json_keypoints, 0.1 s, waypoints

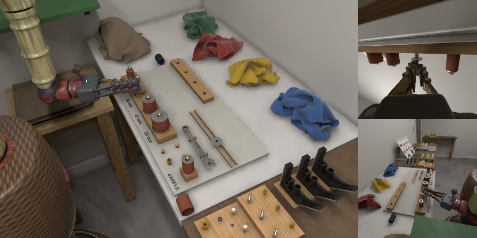R 497 153 82, 92 -38 1, 38 92 1, 6. Base. Camera 310 -681 705, 27 67 -69, 90 -43 -7
{"arm": {"points": [386.2, 198.8, 80.8, 492.1, 140.9, 81.8, 502.2, 165.3, 82.1]}, "base": [0.0, 0.0, 0.000]}

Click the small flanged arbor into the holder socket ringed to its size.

{"arm": {"points": [386.1, 200.2, 74.3, 492.6, 143.9, 74.6, 500.6, 162.8, 74.8]}, "base": [-0.3, 0.0, 0.000]}
